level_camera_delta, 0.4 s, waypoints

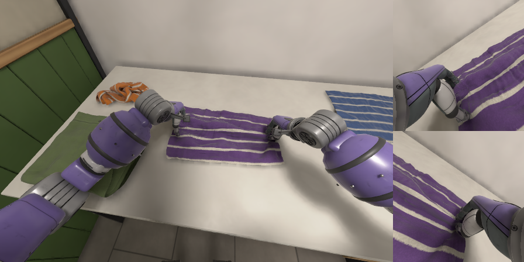R 275 464 330, -5 100 3, 15 -2 99, 0, tips 14 49 120, 22 57 125, 4 58 124, -13 52 122. L -65 456 390, 6 100 3, -15 4 -99, 71, tips 15 -4 124, 21 -90 126, 4 -90 125, -13 -90 122. Base. Head 0 52. Camera 1279, 0 79 62, 100 0 0

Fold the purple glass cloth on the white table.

R500502500500500500500t507528482i497477489m501488495r500501500 L500511501500500500501t500500500r500501500 B500499500 E500501
